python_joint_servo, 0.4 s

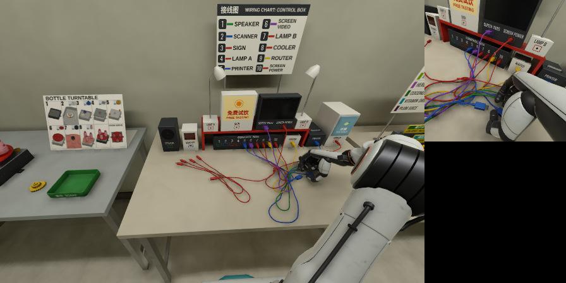R joints 50 31 89 -112 -75 126, 554 -330 4, -5 34 -94, 99 14 0, 9, tips 24 45 154, 25 89 157, 9 61 105, -14 57 94, -31 55 84. Torso joints 341. Base. Head -3 37. Camera 28 150 622, 80 -4 -60, -5 -100 0
arm.servo_j([0.879, 0.540, 1.555, -1.955, -1.306, 2.202])
arm.gripper.move(0.009)
arm.move_thumb(0.024, 0.045, 0.154)
arm.move_index(0.025, 0.089, 0.157)
arm.move_middle(0.009, 0.061, 0.105)
arm.move_ring(-0.014, 0.057, 0.094)
arm.move_little(-0.031, 0.055, 0.084)
torso.move(0.341)
base.move(0.000, 0.000, 0.000)
head.move(-0.051, 0.644)

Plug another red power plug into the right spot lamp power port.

arm.servo_j([0.887, 0.517, 1.505, -1.958, -1.374, 2.277])
arm.move_middle(0.009, 0.062, 0.105)
arm.move_little(-0.030, 0.056, 0.084)
